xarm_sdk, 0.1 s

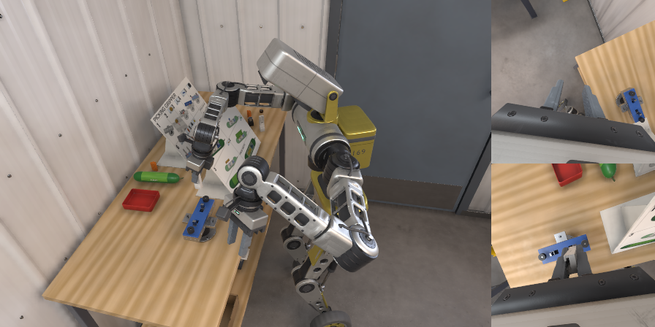R 494 22 1075, 29 -13 -95, -48 -88 -2, 14. L 385 424 1182, 28 17 -95, 50 -87 -1, 37. Base. Camera 388 966 1883, -6 -77 -63, -99 14 -7
right.set_servo_cartesian([494.0, 22.4, 1074.9, -178.8, -18.3, -28.7])
right.set_gripper_position(105)
left.set_servo_cartesian([385.4, 424.1, 1182.3, -179.4, -19.0, 29.8])
left.set_gripper_position(287)
base.move(0.0, 0.0, 0.0)

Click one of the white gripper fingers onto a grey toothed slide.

right.set_servo_cartesian([494.6, 31.4, 1029.8, -180.0, -19.4, -23.9])
right.set_gripper_position(1)
left.set_servo_cartesian([385.4, 424.0, 1182.3, -179.4, -19.0, 29.8])
